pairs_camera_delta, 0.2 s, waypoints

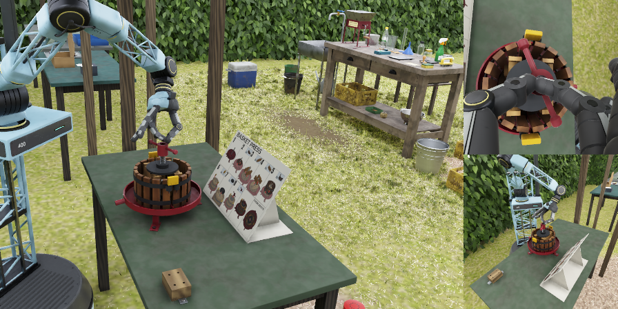R -252 -60 1700, 4 97 -24, -89 -7 -46, 0, tips 0 -17 172, 30 97 176, 0 1 168, -30 102 174. Base. Camera 909, 6 -92 -38

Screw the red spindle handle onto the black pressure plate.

position x=-4 y=+1 z=+0 rotation rx=+0.4 ry=-4.3 rz=-1.3 thumb thumb_x=+0 thumb_y=+15 thumb_z=-7 index index_x=+0 index_y=+0 index_z=+0 middle middle_x=+0 middle_y=-12 middle_z=-6 ring ring_x=+0 ring_y=+6 ring_z=-4 | base forward=+0 left=+0 turn_left=+0.0
